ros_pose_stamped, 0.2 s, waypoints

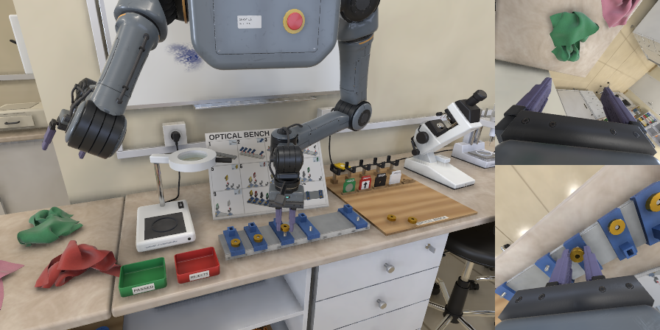R -60 -62 66, 0 0 -100, 26 97 0, 25. L 191 591 256, 0 57 -82, -48 72 50, 94. Base. Camera -766 142 562, 91 -13 -39, -14 -99 -2
right_pose: {position: {x: -0.0604, y: -0.0622, z: 0.0663}, orientation: {x: 0.130, y: 0.992, z: 0.001, w: 0.002}}
right_gripper: {position: 0.0255}
left_pose: {position: {x: 0.1906, y: 0.5914, z: 0.2565}, orientation: {x: -0.235, y: 0.925, z: 0.288, w: 0.073}}
left_gripper: {position: 0.0940}
base: {forward: 0.0000, left: 0.0000, turn_left: 0.000}

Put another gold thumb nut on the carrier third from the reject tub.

right_pose: {position: {x: -0.0592, y: -0.0630, z: 0.0583}, orientation: {x: 0.130, y: 0.992, z: 0.001, w: 0.000}}
right_gripper: {position: 0.0000}
left_pose: {position: {x: 0.1908, y: 0.5918, z: 0.2568}, orientation: {x: -0.235, y: 0.925, z: 0.288, w: 0.073}}
base: {forward: -0.0001, left: 0.0001, turn_left: 0.000}
